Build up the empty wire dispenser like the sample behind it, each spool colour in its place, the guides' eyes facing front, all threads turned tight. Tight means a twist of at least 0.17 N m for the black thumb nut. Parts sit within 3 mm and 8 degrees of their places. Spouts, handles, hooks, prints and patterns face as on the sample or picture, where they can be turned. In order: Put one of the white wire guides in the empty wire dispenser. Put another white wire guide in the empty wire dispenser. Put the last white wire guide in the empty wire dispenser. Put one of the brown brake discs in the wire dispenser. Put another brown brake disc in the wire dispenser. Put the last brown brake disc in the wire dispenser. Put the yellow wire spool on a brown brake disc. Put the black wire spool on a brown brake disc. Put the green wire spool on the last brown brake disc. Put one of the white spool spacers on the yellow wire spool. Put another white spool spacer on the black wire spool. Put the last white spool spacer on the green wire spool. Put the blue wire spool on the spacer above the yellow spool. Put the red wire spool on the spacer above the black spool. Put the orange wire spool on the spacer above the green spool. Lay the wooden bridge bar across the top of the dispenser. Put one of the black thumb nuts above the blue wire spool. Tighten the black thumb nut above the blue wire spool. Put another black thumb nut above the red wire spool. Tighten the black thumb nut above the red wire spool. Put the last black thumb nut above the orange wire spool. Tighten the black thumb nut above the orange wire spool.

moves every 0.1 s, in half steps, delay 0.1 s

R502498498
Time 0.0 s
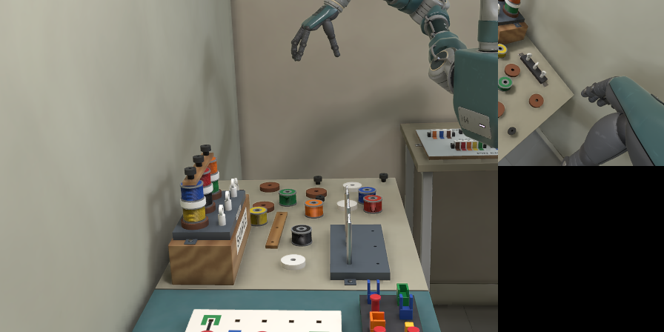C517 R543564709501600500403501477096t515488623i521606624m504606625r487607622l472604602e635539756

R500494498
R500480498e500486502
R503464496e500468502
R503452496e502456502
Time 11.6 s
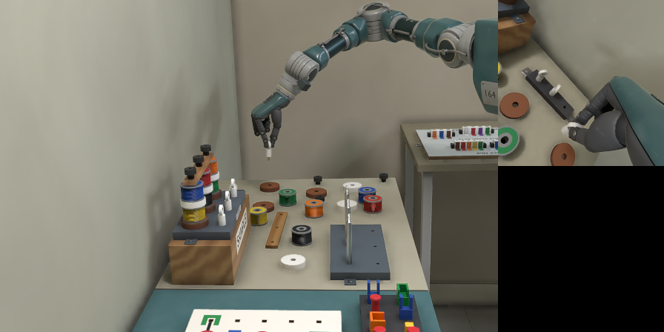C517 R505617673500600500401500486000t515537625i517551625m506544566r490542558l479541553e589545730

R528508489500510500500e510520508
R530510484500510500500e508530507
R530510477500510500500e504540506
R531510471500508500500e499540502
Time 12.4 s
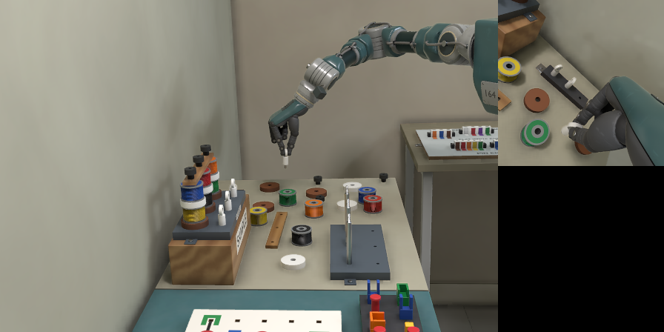C517 R516621664499600500400499497000t515537625i517551625m506544566r490542558l479541553e590559732

R527492442e474530484
R528492440e471526480
R526488444e470520478
R526484446500498500500e470514478
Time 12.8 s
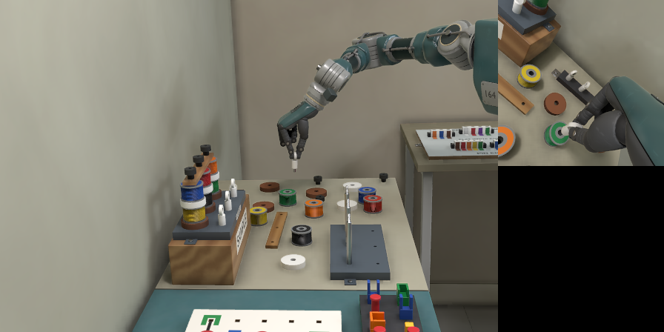C517 R522620652499600500400499499000t515537625i517551625m506544566r490542559l479541553e585566728

R526480446e467508474
R524476449502498501500e467506474
R523474453500498500500e470496478
R522474455500496500500e472492478
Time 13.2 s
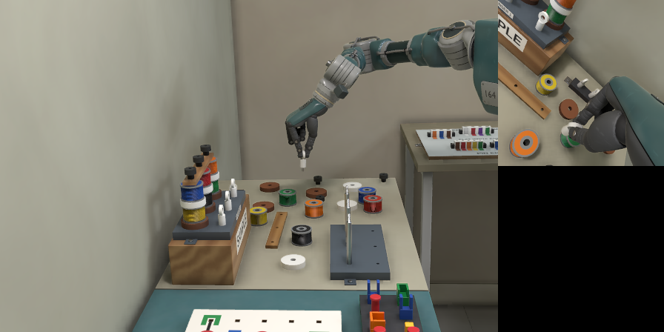C517 R526616642499600500400499497000t515537625i517551625m506544566r490542559l479541553e578568722

R520474460e474490479
R519474467500498500500e477482482
R517474472e481482484
R516474476499498502500e485482488
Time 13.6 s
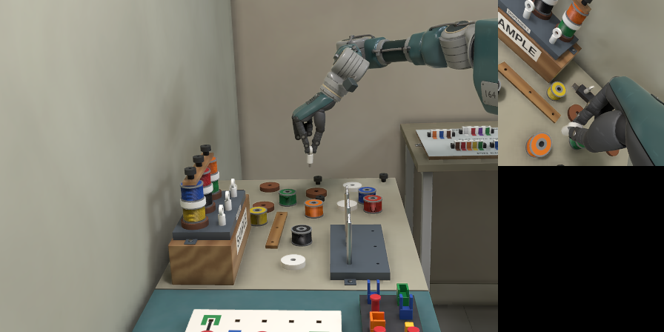C517 R530610634499600500400499496000t515537625i517551625m506544566r490542559l479541553e572566717

R514478480e488480491
R510480485e490478492
R510482487e491484490
R508484490e495488496
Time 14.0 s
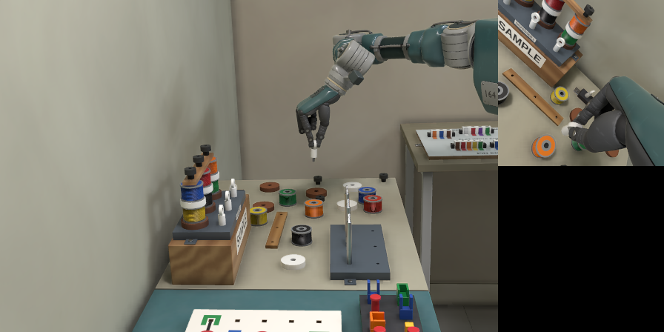C517 R532606630498600500400498495000t515537625i517551625m506544566r490542559l479541553e568562714

R507488494e499492502
R506494496e500492500
Re501498498
hold
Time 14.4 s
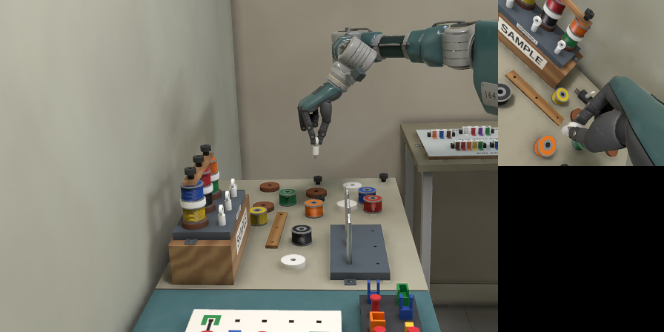C517 R533604629498600500400498495000t515537625i517551625m506544566r490542559l479541553e567560713

R503498499
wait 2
R505496491
R507492481
R513494462500504500500
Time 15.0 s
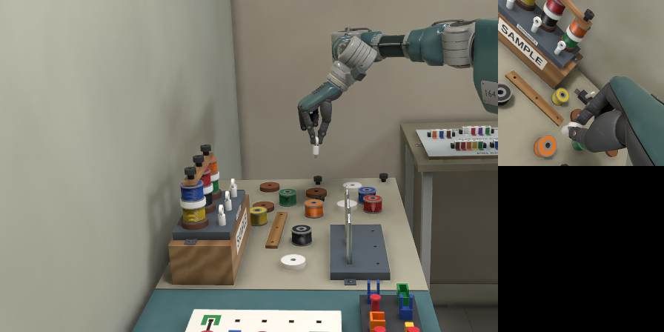C517 R533604629498600500400498495000t515537625i517551625m506544566r490542559l479541553e567560713

R517500445501506498500
R525504426499508497500
R530506413499510497500e445510404
R531508403498512499500e447510389
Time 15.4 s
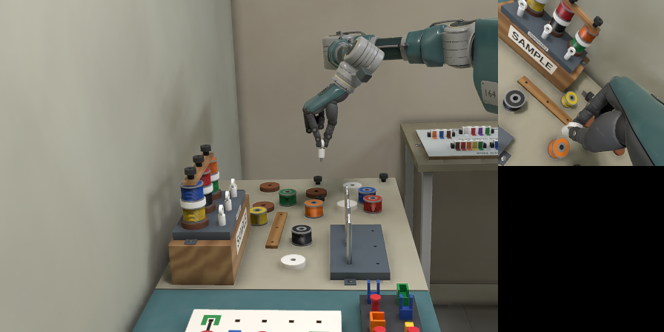C517 R536604618499600499400499499000t515538625i517551625m506544566r490542559l479541553e558562701

R532508401498512499500e455506384
R533508399499510497500e463482385
R535508400499510497500t501511497m500500501r500500501l500500501e472456386
R534510402498512499500t501512496
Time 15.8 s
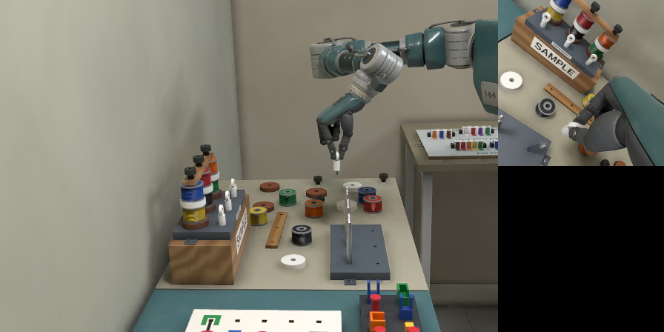C517 R542606597501600498400501507000t515538625i517551625m506544566r490542559l479541553e548562676

R532514401498512499500t502513496i501496499m500501500r501500500
R531522403499512497500t502514495i501494498m500501499r500500498l501500499
R531528405499510497500t502514495i501492497m500501498r500501498l500501498
R529542410498510499500t502514495i502490496m500500497r500501498
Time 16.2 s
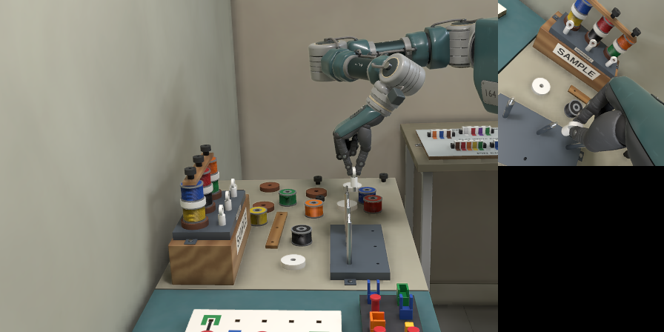C517 R549609576502600498401502516000t515539625i517553626m506544566r490542559l478541554e546561651

R528554418498510499500i502488495r500501498l500501498
R522566431498508499500e517442419
R519574445498506499500
R509566465i502489496
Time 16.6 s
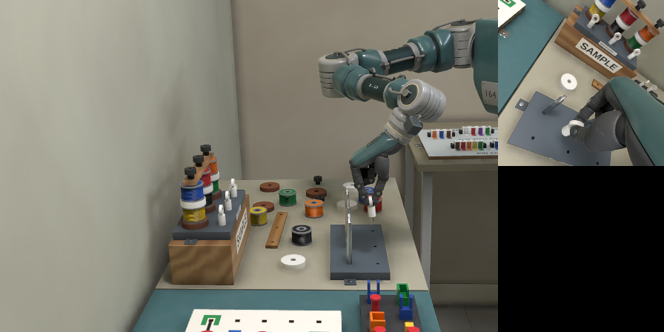C517 R555621558503600497403504522000t515540624i516553626m506545563r490543556l478542551e550561631

R510564480i502490497
R503548493498500499500t502511496i502491497m500501499
R503536497t502508498i501494498m500501500
R503520499t501506498m500500502r500500501l501499501
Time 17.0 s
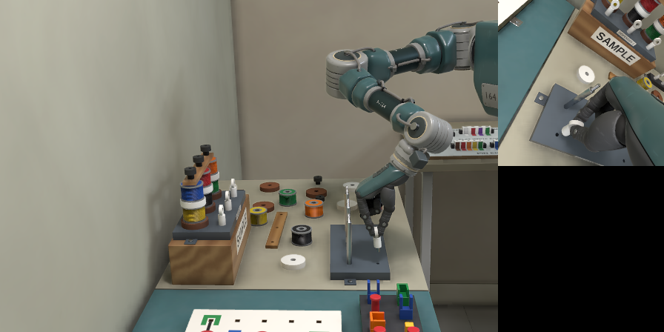C517 R556634553504600496403504524000t515541624i517554626m506545563r490543556l478542551e552565624

R503508499m500499503r500499502l501499502
Rt501507498m500499503
Rr500499502
hold
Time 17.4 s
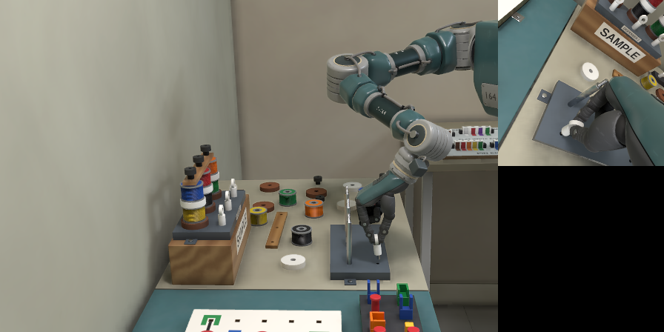C517 R556637553504600496403504524000t515540625i517554626m506544566r490542558l479541553e553566624

R506504500501500509500
R510512502504500519500
R513512501504500517500
R506506500503502510500
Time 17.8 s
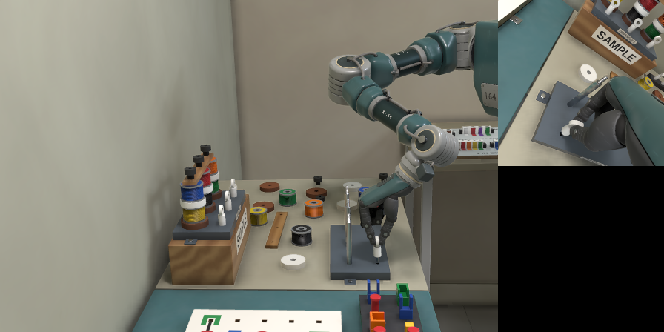C517 R557638553496600497403496524000t515540625i517554626m506544566r490542559l479541553e554567622

R502504501
R502504501
R503506499
R503508499e503500499
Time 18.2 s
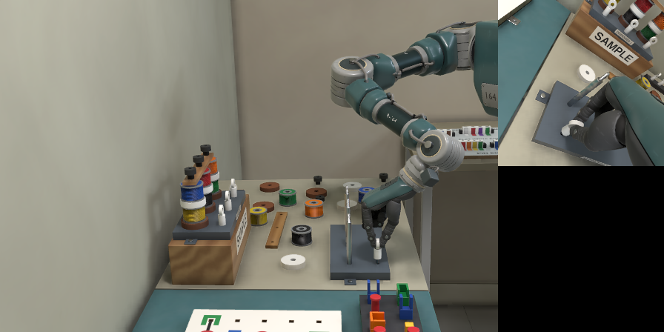C517 R557639553493600498403494525000t515540625i517554626m506544566r490542559l479541553e555568620

R502506501e500494500
R502504501e500498500
Rt502507498m500500501l500500501
Rt502509497i501492497
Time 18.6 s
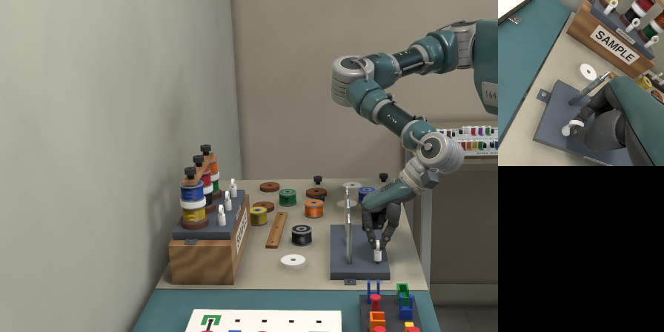C517 R557640553493600498403494525000t515540625i517554626m506544566r490542559l479541553e555568620

Rt502508498i501493498m500500499
R502506501t502509497i501492498r500500499l500500499
R502510501t502510497i501490497m500500498r499501498
R502516501t502511496i501488496m500500498l500501498
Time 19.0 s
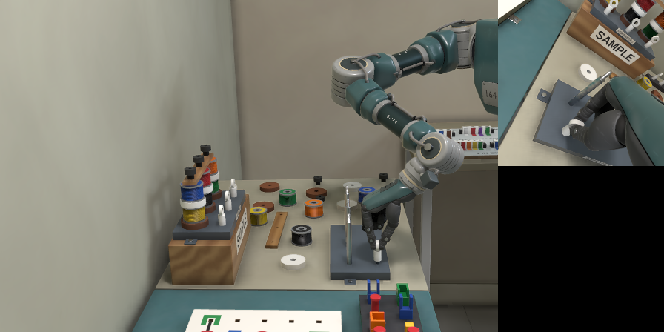C517 R557641553493600498403494525000t515541625i516554626m506544566r490542559l478541553e555568620

R503520499t502512496m500501498r500501498
R503522499t502513495i502488495
R502522501l500500499
R504512501m500500499
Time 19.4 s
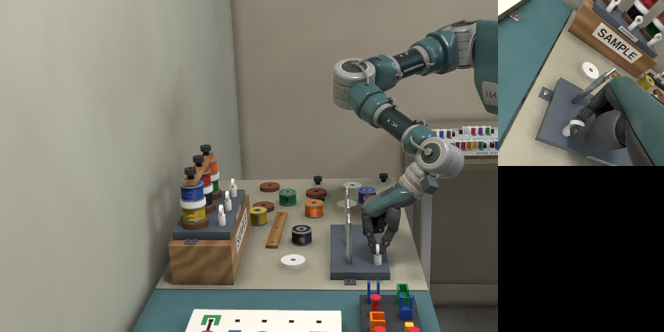C517 R557643553493600498403494525000t515541624i516554626m506545564r490543557l478542552e555569619

R502504501t503510497i502490497
R502502501t502507498i501492498m500499501r500500501l501500501
R502502501
Rt502510497i501490497m500500502l501499501
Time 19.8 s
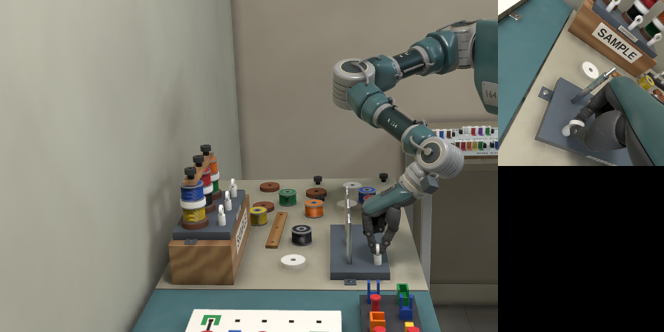C517 R557643553493600498403494525000t515541624i516554626m506545564r490543557l478542552e555569620

Rt503512496i502489496
Rt503511496m500501500l501500500
Rt501505498i501495498m500500499l500501500
R502500501t500499500i500501500
Ri500502500m500499500
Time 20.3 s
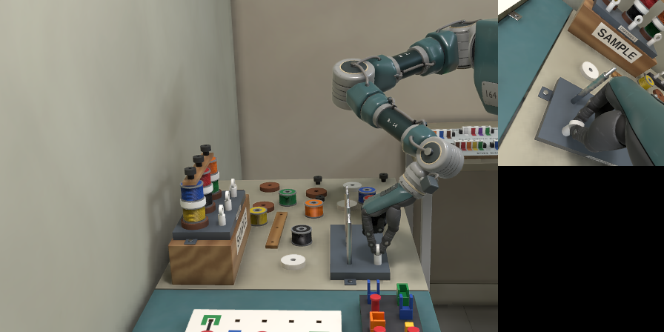C517 R557643553493600498403494525000t515540624i516554626m506545564r490543557l479542552e555569620

R503498499t500498500i500502500
R503486499t500498500i499503500
R502470501t500496500i499504500
R502448501t500491500i498509500m500499504r500498503l501498503e495470502
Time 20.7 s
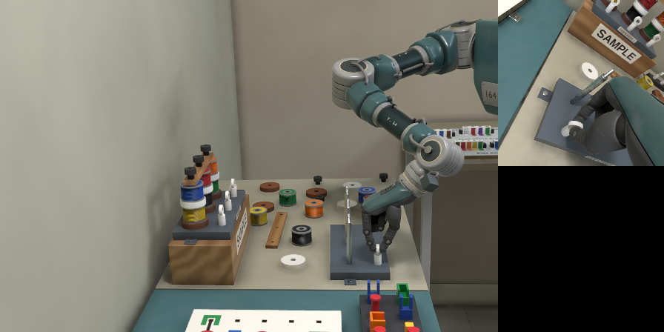C517 R557641553493600498403494525000t515537625i516557626m506544564r490543557l478542552e555569620

R502432501t500488499i499512499m500499505r500498504l500499503e491456507
R496420509500496500500t500491500i499509500m500500503r500499503l501497504
R484416524503490499500t500496500i500504500m500500502r500500502l501498503
R465422544501484498500m500500502r500500502l501499503
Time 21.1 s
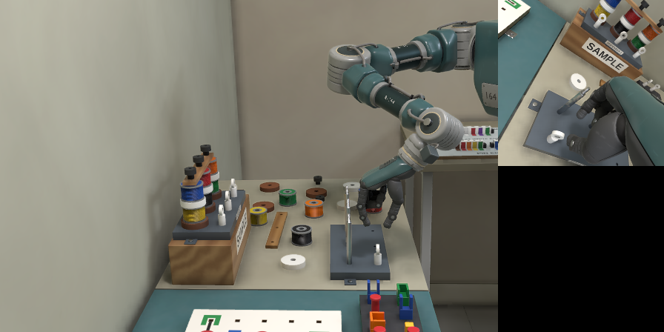C517 R556626554493600498403494523014t515526624i515568626m507543569r490541561l479539556e553561622

R449438564501478498500l500500502e469448597
R437458579502474501500m500500502r500500502e473458614
R433476583502472501500m500500502r500500502l500500501e480468629
R432490585503470499500m500500502l500500501e490482636
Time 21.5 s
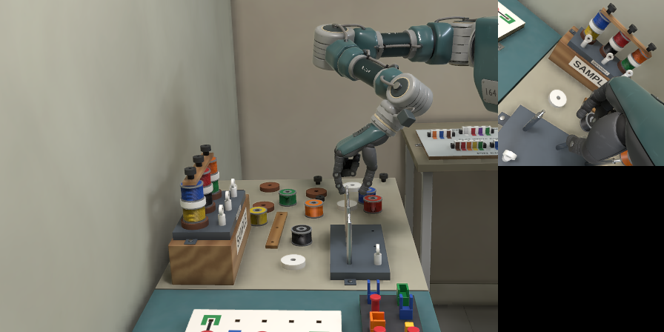C517 R544615568494600498400494506014t515526624i515568626m507543571r490541563l479539558e547550641

R433492583503470499500m500500502r500500502e500490633
R433500583503470499500m500500502e510496628
R433508583501470498500e520502626
R432510585501470498500e528510620
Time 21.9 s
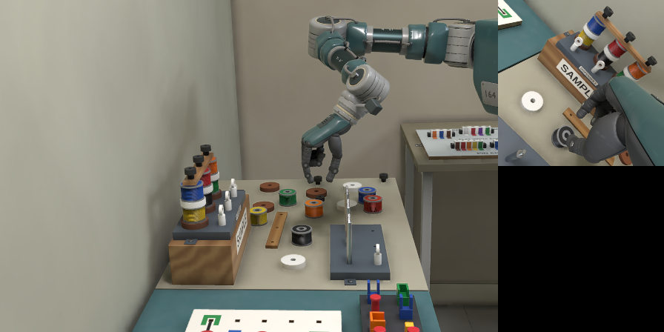C517 R529614587496600498401496484014t515526624i515568626m507543573r491541566l479539559e547547669

R432512585502470501500e534508610
R431514583502470501500
R431516583502470501500
R433516583503470499500
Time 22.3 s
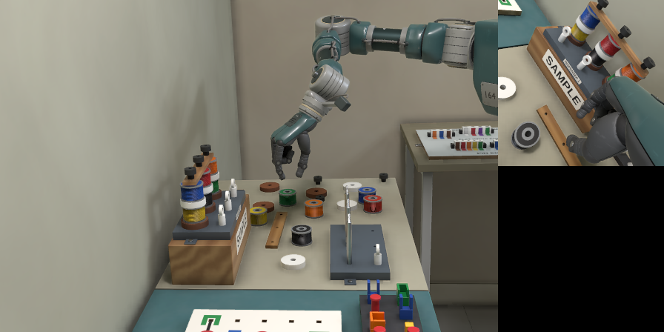C517 R514617605497600498407497462014t515526624i515568626m507543574r490541566l479539559e554549692

R435516584503470499500e536506561
R433516583500470500500e529502546
R433514583500470500500
R433516583502470501500
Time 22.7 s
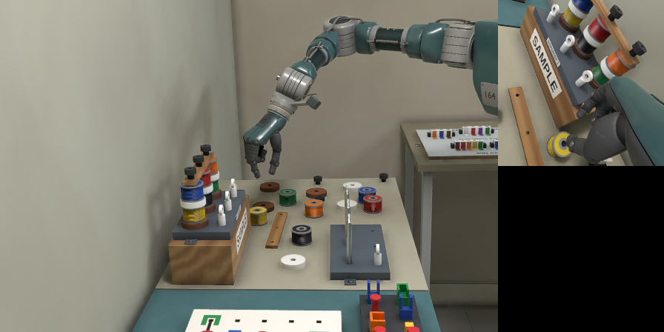C517 R499621623499600498418498443014t515526624i515568626m507543574r490541566l479539559e561551705

R433520583503470499500
R435524580503470499500
R441528574502470501500
R453536559502476501500
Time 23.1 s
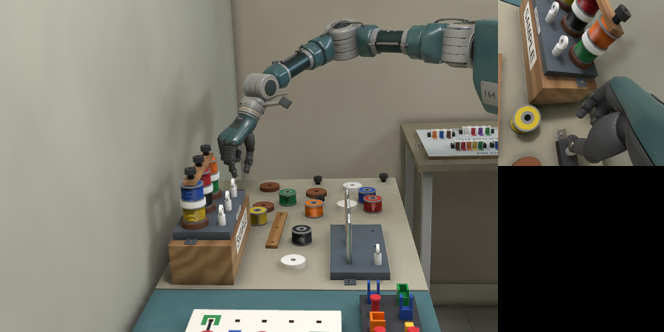C517 R485626641500600499432500427014t515526624i515568626m507543574r490541566l479539559e563554708

R469544542502484501500
R485542522502490501500
R498534506
R503520499
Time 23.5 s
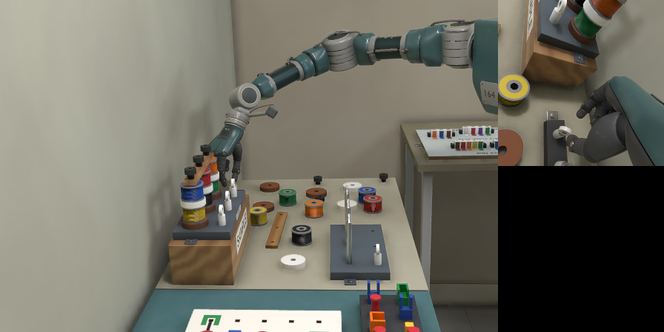C517 R478635649501600500440500420014t515526624i515568626m507543574r490541566l479539559e561561705

R503508499499500502500
hold
hold
R504510500t500501500i500497500
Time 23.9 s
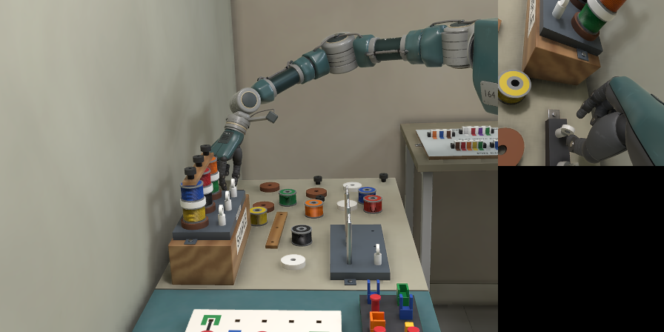C517 R478637649500600500440500420014t515526624i515568626m507543574r491541566l479539559e560562704

R504524501t500505500i500493500e497510492
R504528501t500505500e492508488
R502520501t500505500i500493500e497508492
R503510499t500505500i501493500
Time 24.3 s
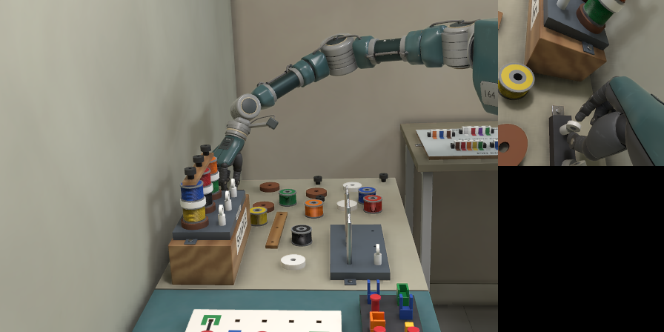C517 R478642649500600500440500420007t515531624i515562626m507543574r491541566l479539559e560563703

Rt500504500i501493500
Rt500505500i501493499
Rt500505500i501494499
Rt500505500
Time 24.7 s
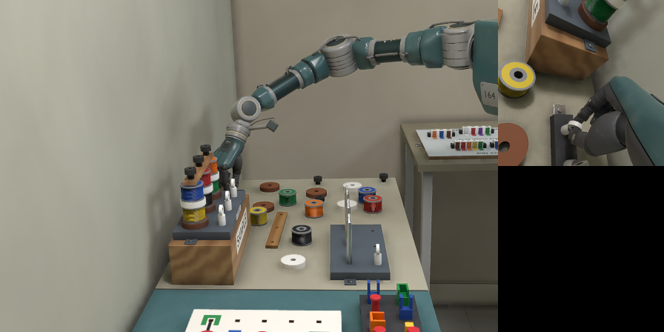C517 R478643649500600500440500420000t515536625i516554626m507543574r490541566l479539559e560564703

Rt500501499i500498499
Rt501505498i501494498m500501499r500500499
R503496499t501509496i502490496m500500497r500500497l501501498
R503482499t501510496i502490496
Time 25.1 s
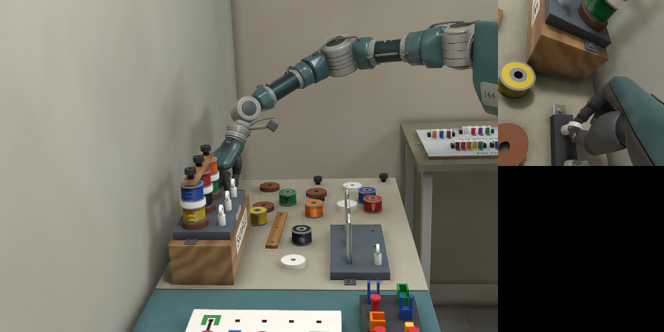C517 R478643649500600500440500420000t515537624i517552625m507543573r491541565l479539559e560564703

R508466497500502500500t501510497m500500497r499500497l501500497
R524458482500508500500m500500497r499500497l500500498
R542460463500516500500m500500497l500500498
R559464448500522500500t501508497i501492497m500500497r500500497l500500498
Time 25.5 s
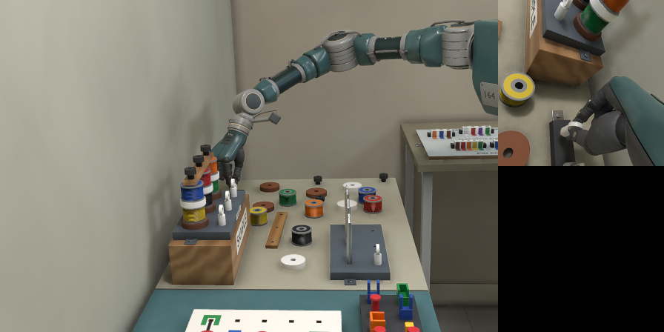C517 R481636647500600500437500423000t515538624i517551625m507543569r490541561l479539556e561561705

R570468437500526500500t501510497i501490497m500500497l500501498
R576472431500530500500i501490496m500500497r500501497l500501498
R580474428500532500500t502510497m500500497r500501497l500501498e504490506
R580474428499532502500l500501498
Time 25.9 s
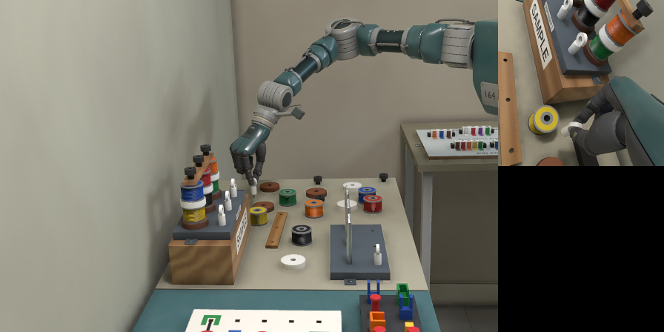C517 R495630634499600500423500436000t515538624i517551625m507543565r490541558l478540553e563553709

R580474428499532502500
R581474424499532502500m500501499r500501499l500501499
R582474422499534502500
R581476424498534499500e464496443
